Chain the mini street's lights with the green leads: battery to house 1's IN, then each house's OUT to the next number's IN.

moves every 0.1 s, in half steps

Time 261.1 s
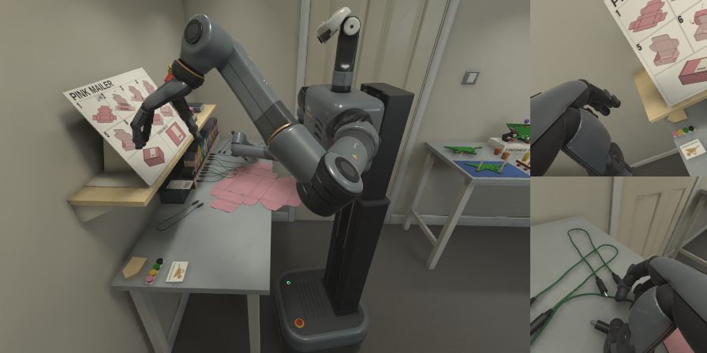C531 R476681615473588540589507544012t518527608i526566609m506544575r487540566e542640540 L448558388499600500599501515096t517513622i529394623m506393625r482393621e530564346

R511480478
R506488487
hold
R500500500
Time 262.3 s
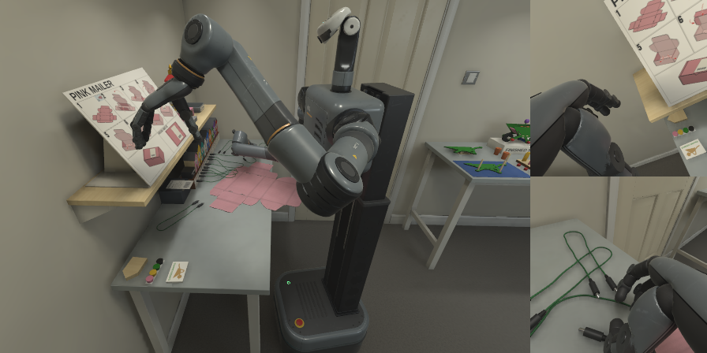C531 R477678613473588540589507544012t518527608i526566609m506544575r487540566e544640538 L448558388499600500599501515096t517513622i529394623m506393625r482393621e530564346

L507510491500498500500
L516526482500496500500
L528546466500494500500
L540560453500490500500
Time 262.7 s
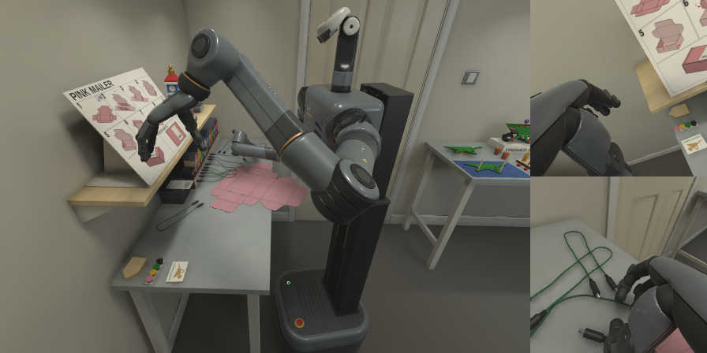C531 R477679613473588540589507544012t518527608i526566609m506544575r487540566e544640538 L452565383499600500598501518096t517513622i529394623m506393625r482393621e536567343

L546570446500488500500
L548574446500488500500
L548576446500488500500
Re500500502 L548578446500488498500e586538493
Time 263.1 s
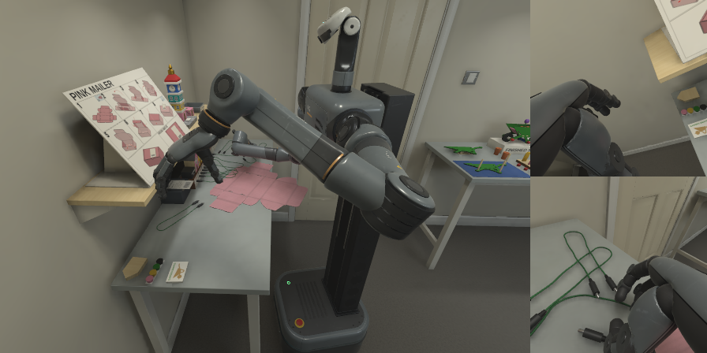C531 R477678613473588540589507544012t518527608i526566609m506544575r487540566e544640538 L462581371498600500596502527096t517513622i529394623m506393625r482393621e557570338

L547580444500488498500e575560501
L547582442500486498500e571572507
L549580441500486498500
L549578443500488498500
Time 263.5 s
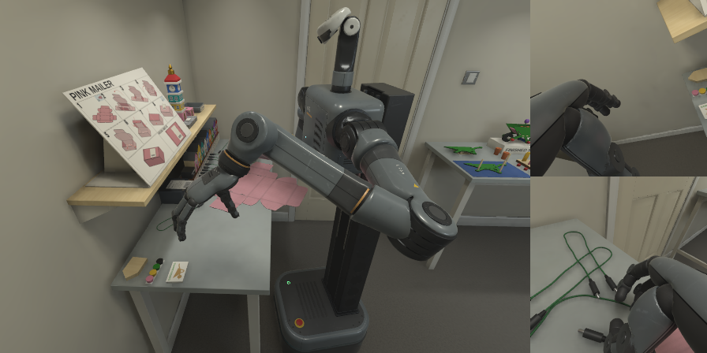C531 R477678613473588540589507544012t518527608i526566609m506544575r487540566e544640538 L472598359498600500593501536096t517513622i529394623m506393625r482393621e573584340

R500500500 L549580443500488498500
L547578444498488498500
L547580444498486498500
L548578446500486498500
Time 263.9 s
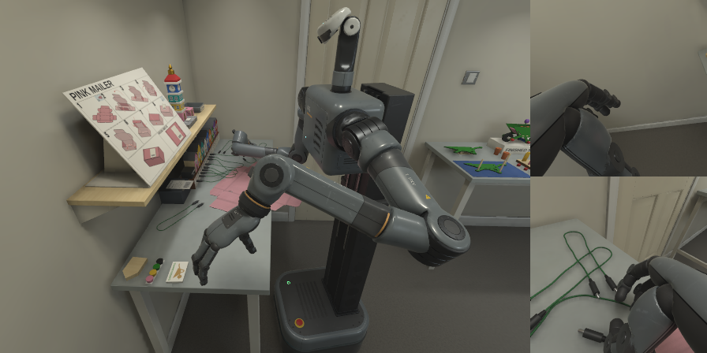C531 R477678613473588540589507544012t518527608i526566609m506544575r487540566e544640538 L482614347499600500589501545096t517513622i529394623m506393625r482393621e588597346

L548578446500488500500
L547578444500488500500
L547578444500488500500
L548578446500488500500
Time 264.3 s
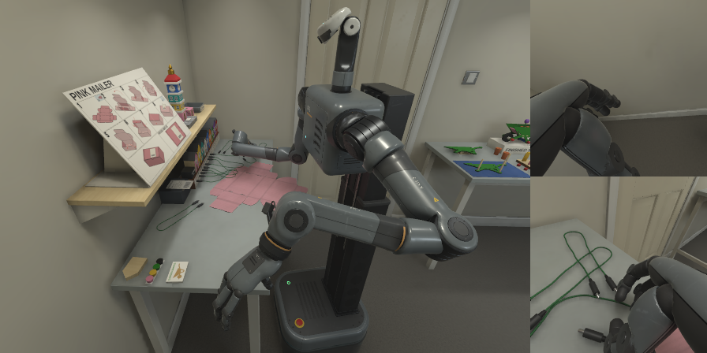C531 R477678613473588540589507544012t518527608i526566609m506544575r487540566e544640538 L492631335499600500585501552096t517513622i529394623m506393625r482393621e600604355

L544574448500488498500e540510531
L542568450500488498500
L532550462498492500500
L521534477498494500500
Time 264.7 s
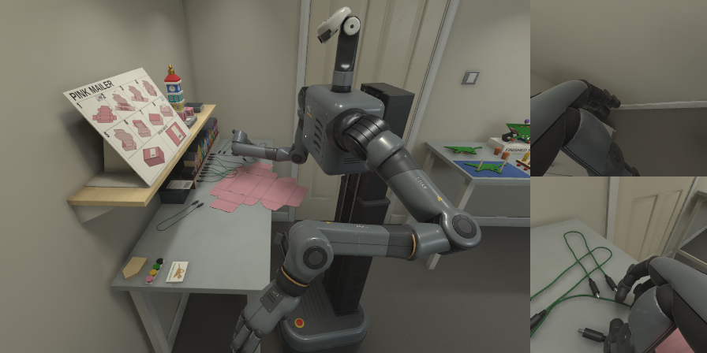C531 R477678612473588540589507544012t518527608i526566609m506544575r487540566e544640538 L500644325499600500581501558096t517513622i529394623m506393625r482393621e607606361

L509516491
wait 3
L500500500
hold
R500500500500498500500
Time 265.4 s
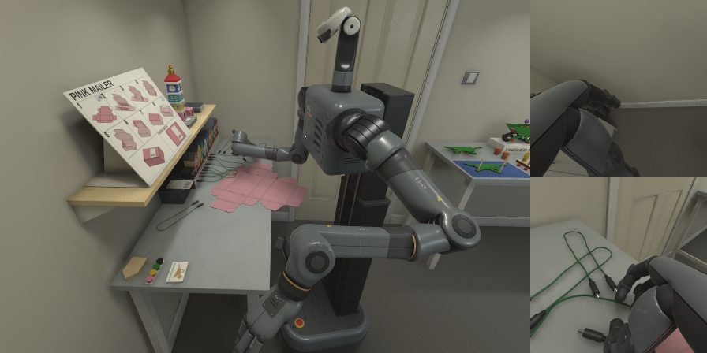C531 R477678613473588540589507544012t518527608i526566609m506544575r487540566e544640538 L500645324499600499581501559096t517513622i529394623m506393625r482393621e608606362

R498500500500492500500
R494500499500482500500
R492498499500474500500
R492498501500468500500e540498513
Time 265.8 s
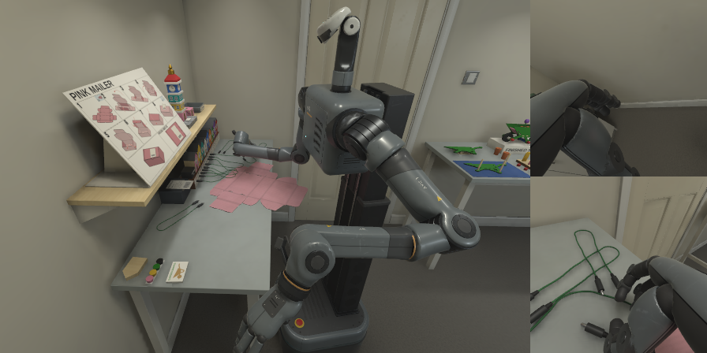C531 R476678612469588537584507555012t518527608i526566609m506544575r487540566e548640539 L500645324499600499581501559096t517513622i529394623m506393625r482393621e608606362

R490498501500464500500e545496519
R488500499498462500500
R488498499498460500500
R488498499500462502500
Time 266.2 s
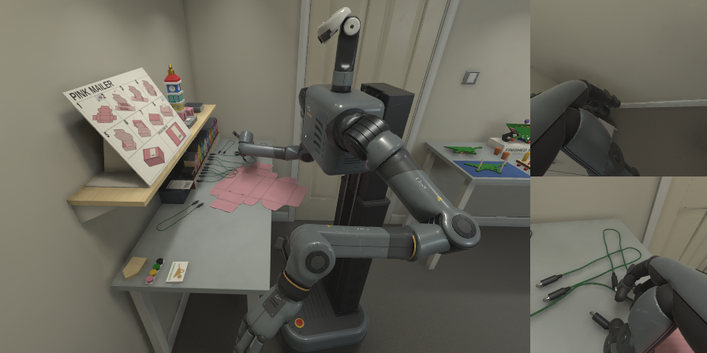C531 R473678612460588526565507576012t518527608i526566609m506544575r487540566e557639542 L500645325499600499581501559096t517513622i529394623m506393625r482393621e608607362

R490498499500462502500
R488498499500462500500
R488498501500462500500
R488500501498462500500e536484528
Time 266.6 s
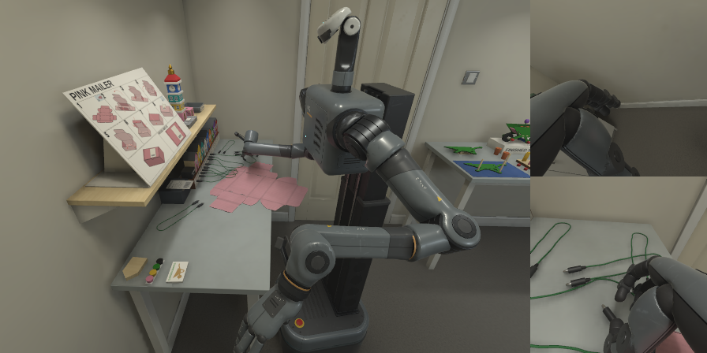C531 R470677611454588515541506591012t518527608i526566609m506544575r487540566e564637545 L500645324499600499581501559096t517513622i529394623m506393625r482393621e608607362

R488498501498462500500
R488498501500462500500
R486498500500462502500
R486498500500462502500
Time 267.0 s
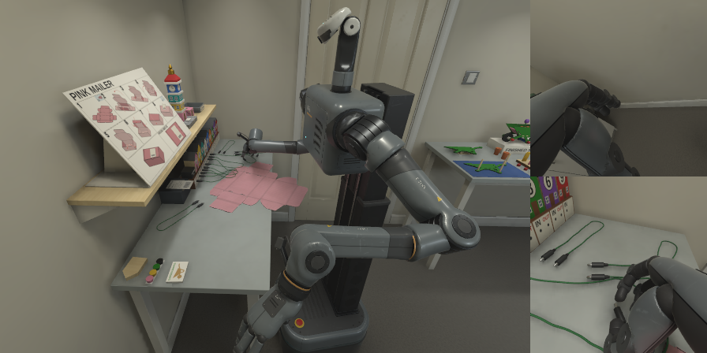C531 R467677611452588503518507598012t518527608i526566609m506544575r487540566e570634551 L500645325499600499581501559096t517513622i529394623m506393625r482393621e608607362

R488498501500462500500
R488498501498462500500e519470542
R486498502498462500500e518466544
R486498502500462500500e511466543
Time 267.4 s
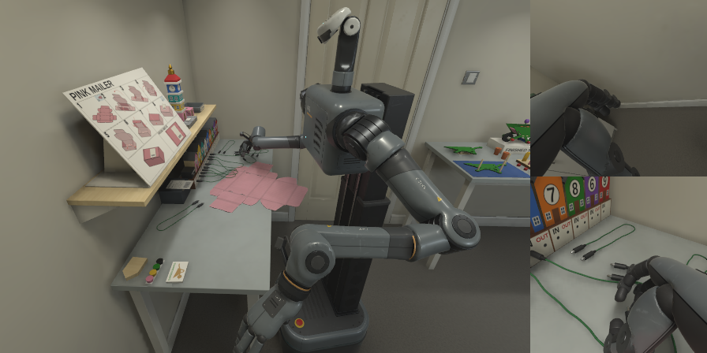C531 R464677610454588487485507599012t518527608i526566609m506544575r487540566e574628559 L500645325499600499581501559096t517513622i529394623m506393625r482393621e608607362

R486496502500462500500e507464543
R486496502500464500500e506460546
R484496500498462500500
R486498500498462500500
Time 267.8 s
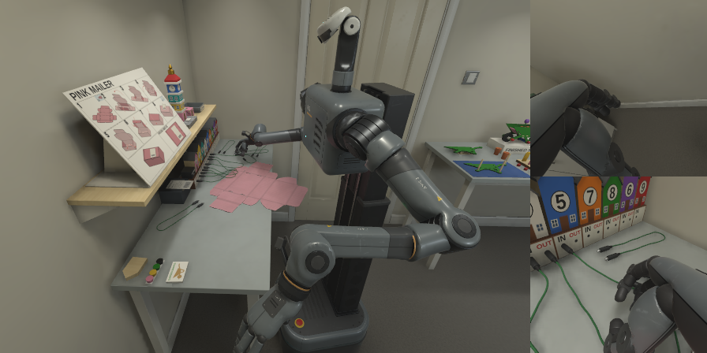C531 R461676609459588475459507591012t518527608i526566609m506544575r487540566e575619569 L500645324499600499581501559096t517513622i529394623m506393625r482393621e608606362

R484496502500462500500
R484496502500462500500
R484498500500462500500
R484496498500462500500
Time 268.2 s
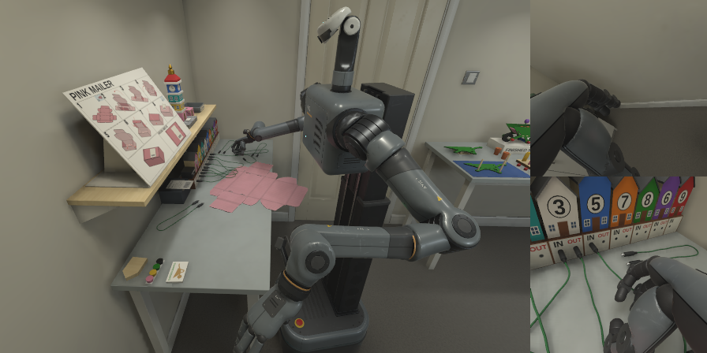C531 R458676609468588464435507575012t518527608i526566609m506544575r487540566e572607580 L500645325499600499581501559096t517513622i529394623m506393625r482393621e608606362

R484496498498462500500
R484496500498462500500
R484496502500462500500
R484498500500462498500
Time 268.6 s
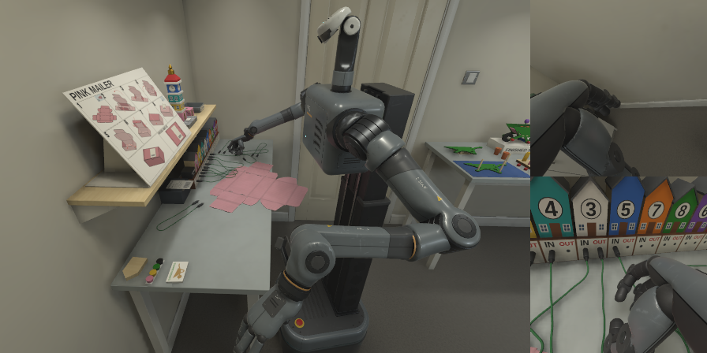C531 R455676609479588457416506554012t518527608i526566609m506544575r487540566e562594589 L500645325499600499581501559096t517513622i529394623m506393625r482393621e608606362

R483498494498462498500
R485496492498462500500
R485498494500460500500
R483498496500460500500
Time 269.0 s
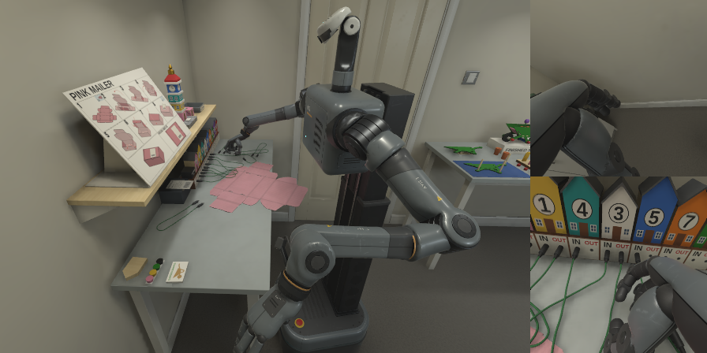C531 R452675608492588453404507529012t518527608i526566609m506544575r487540566e553599588 L500645325499600499581501559096t517513622i529394623m506393625r482393621e608606362

R483498496500462500500
R483500496500462500500
R485500496500464498500
R487498496500470498500
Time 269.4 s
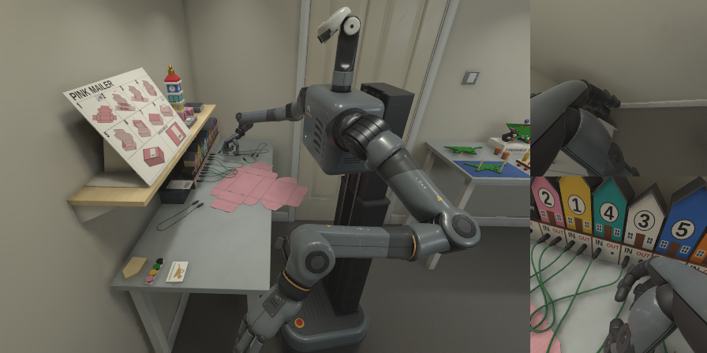C531 R449675607505588452400507501012t518527608i526566609m506544575r487540566e539603585 L500645325499600499581501559096t517513622i529394623m506393625r482393621e608606362

R492498497500478500500
R496498499500488500500
hold
hold
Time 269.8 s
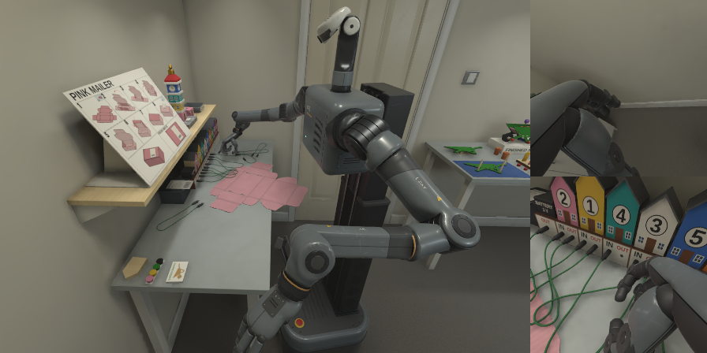C531 R448675607510588453401507490012t518527608i526566609m506544575r487540566e532603583 L500645324499600499581501559096t517513622i529394623m506393625r482393621e608606362

R500500500500500500500
hold
B500500495
B500500482
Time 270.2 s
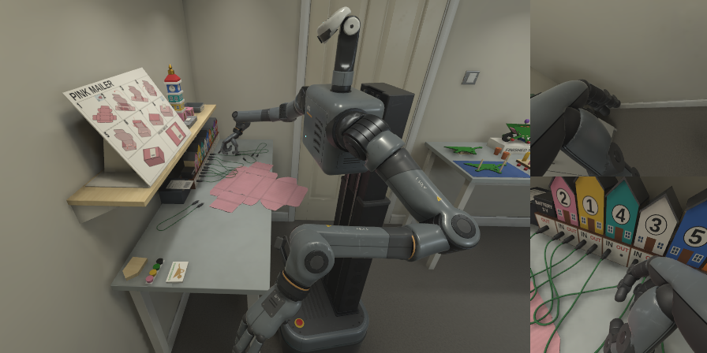C531 R448675608510588453401507491012t518527608i526566609m506544575r487540566e533603583 L499645325499600499581501559096t517513622i529394623m506393625r482393621e608606362

R502500502 B500500463
L498498502 B500500446
R503500506 B500500437
L498498502500502500500 B500500437
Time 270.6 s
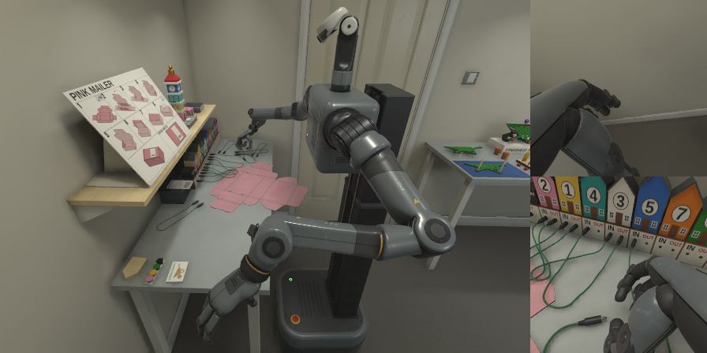C531 R472675627503588452400507507012t518527608i526566609m506544575r487540566e549603588 L477645339499600500589501545096t517513622i529394623m506393625r482393621e592606358

B500500443
B500500455
B500500473
R498500496 L501502497 B500500491
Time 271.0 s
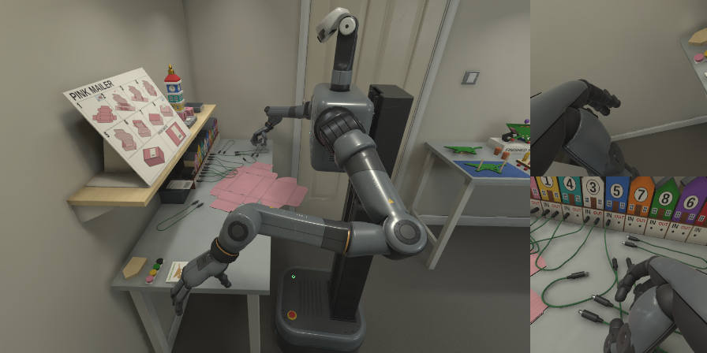C531 R492675638497588452402507519012t518527608i526566609m506544575r487540566e566603591 L463645352499600500594501533096t517513622i529394623m506393625r482393621e577606357

R496500495 L503502497500498500500
hold
hold
hold
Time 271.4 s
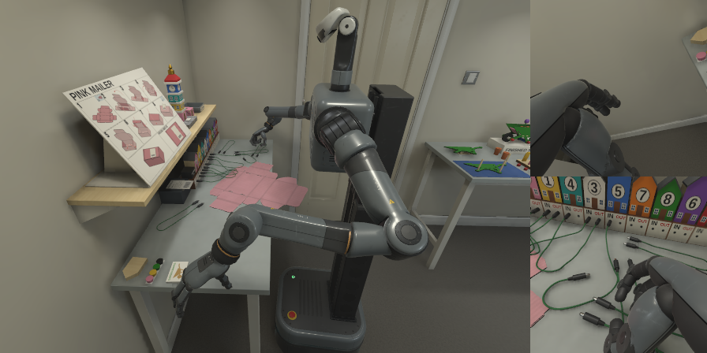C531 R490675637497588452402507518012t518527608i526566609m506544575r487540566e566603591 L464645351499600500594501535096t517513622i529394623m506393625r482393621e577606357

R501500502
hold
hold
R500504500
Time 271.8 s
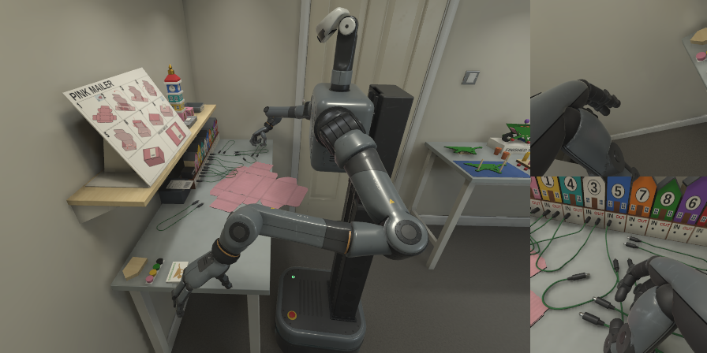C531 R491675637497588452402507518012t518527608i526566609m506544575r487540566e566603591 L464645351499600500594501535096t517513622i529394623m506393625r482393621e577606357

R500508500
R502512499
R502514499
R502514499
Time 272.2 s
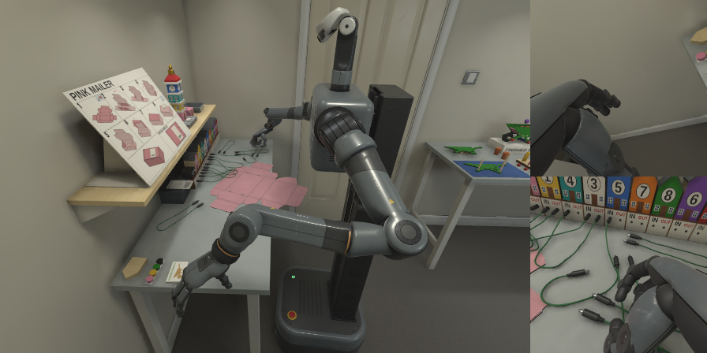C531 R491678637497588452402507518012t518527608i526566609m506544575r487540566e564604590 L464645351499600500594501535096t517513622i529394623m506393625r482393621e577606357

R500510500
R500504500500498500500
hold
hold
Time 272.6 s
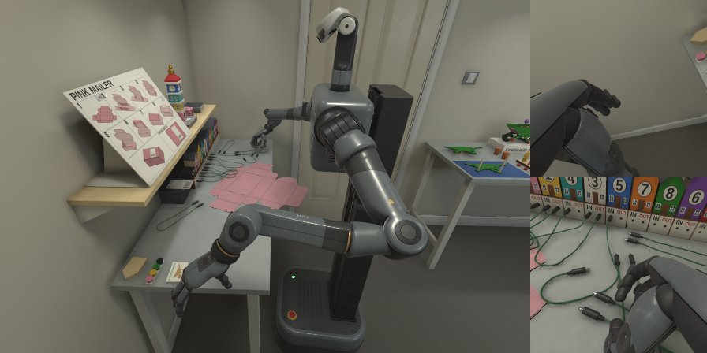C531 R491678637498588452402507517012t518527608i526566609m506544575r487540566e563604590 L464645351499600500594501535096t517513622i529394623m506393625r482393621e577606357

R499508498 L502500499
R498516494
R497526493
R496532491
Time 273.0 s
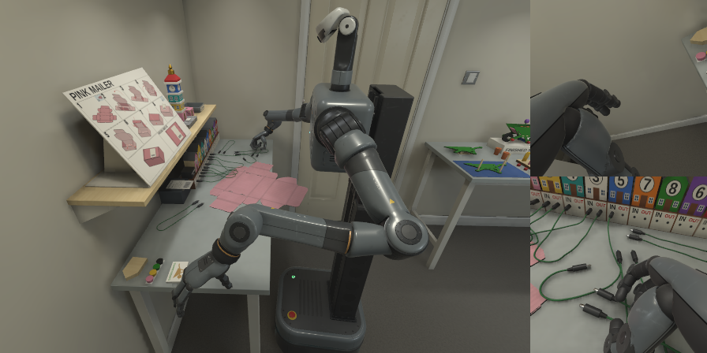C531 R491683636497588452402507517012t518527608i526566609m506544575r487540566e561606589 L464645351499600500594501535096t517513622i529394623m506393625r482393621e577606357

R497534493
R498528496
R501522497
R502518499
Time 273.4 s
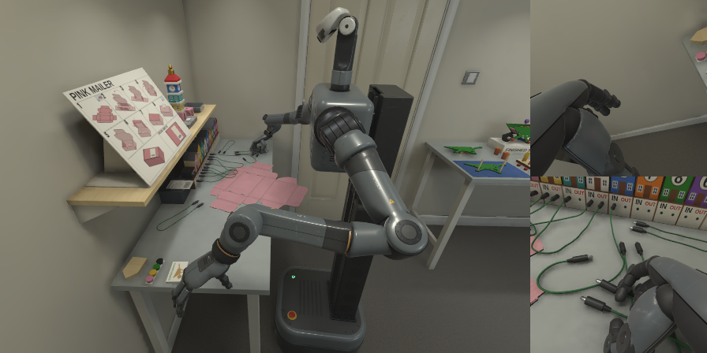C531 R490688635497588452402507518012t518527608i526566609m506544575r487540566e556607588 L464645351499600500594501535096t517513622i529394623m506393625r482393621e577606357

R500512500
R501512497499500498500r500500501
hold
hold
hold
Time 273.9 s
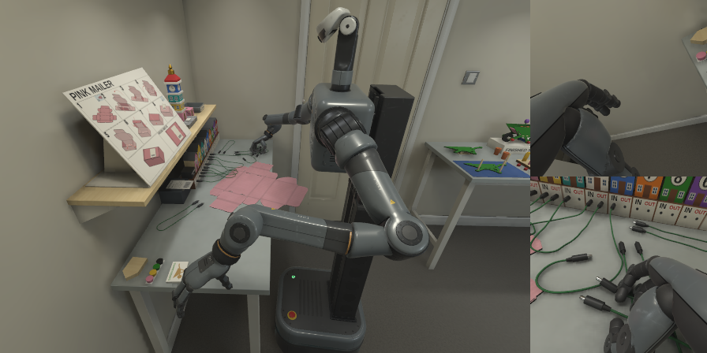C531 R490688635497588452402506518011t518527608i526565608m506544575r487540567e553607587 L464645351499600500594501535096t517513622i529394623m506393625r482393621e577606357

R502504499
R499498498
R497496493
R497498488
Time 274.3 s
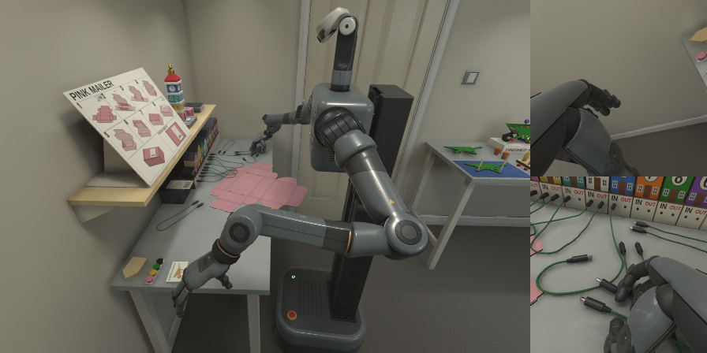C531 R490688635497588452402507517011t518527608i526565609m506544575r487540567e556608588 L464645351499600500594501535096t517513622i529394623m506393625r482393621e577606357

R497500484
R497500484
R496500484
R496502486 L498500501
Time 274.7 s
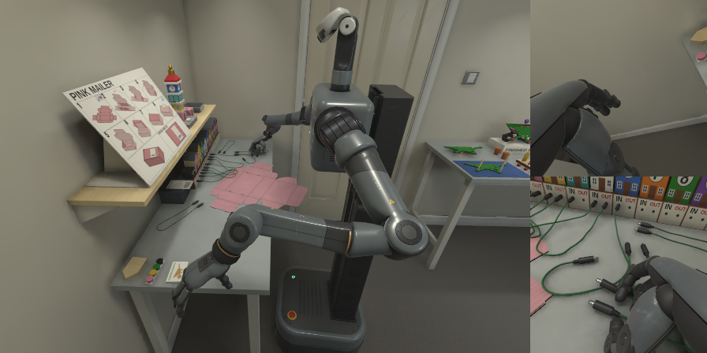C531 R489688632498588452402507517011t518527608i526566609m506544575r487540567e561609587 L464645351499600500594501535096t517513622i529394623m506393625r482393621e577606357

R498506490i500501500
R500510496
R501510497
hold
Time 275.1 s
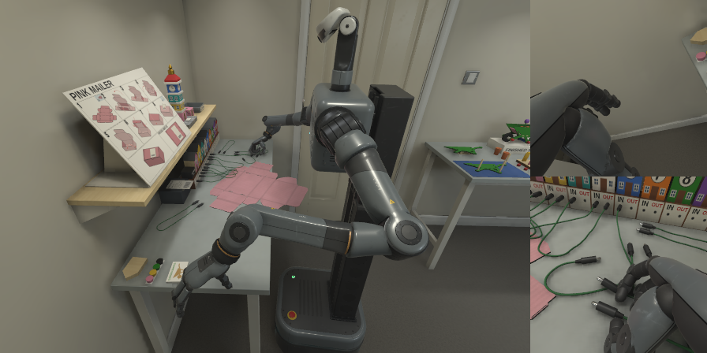C531 R489688630497588452402506518011t518527608i526565608m506544575r487540567e562609587 L464645351499600500594501535096t517513622i529394623m506393625r482393621e577606357

R499510498i500501501r500500499 L500500500
Rt500502500i500498501
Rt500505500i500496501
Ri500496501
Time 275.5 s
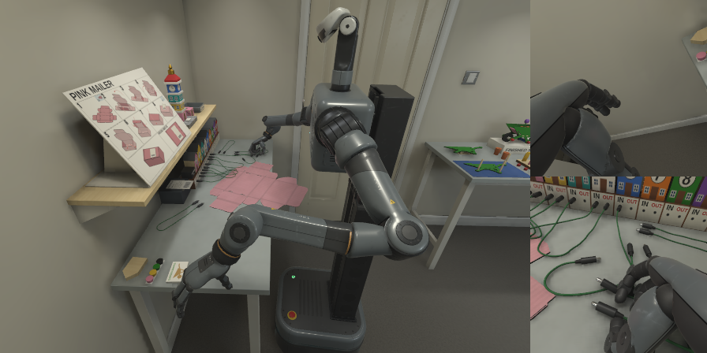C531 R488688631497588452402506518008t518529608i525563608m506544575r487540566e561609587 L464645350499600500594501535096t517513622i529394623m506393625r482393621e577606357

Ri500496501r500500501
Ri500496500
Rt500501500i500495500
Rt500502500i500495500
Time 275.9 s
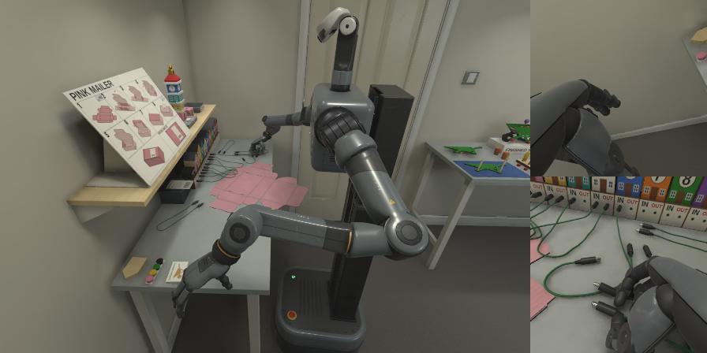C531 R488688630497588452402506518002t518532608i525558608m506544575r487540567e561609587 L464645350499600500594501535096t517513622i529394623m506393625r482393621e577606357

R504508498t500504500 L497498503
Ri500496501
Rt500501499i500499500 L499500503
R504510498t500504498i500497499m500500498r500500498
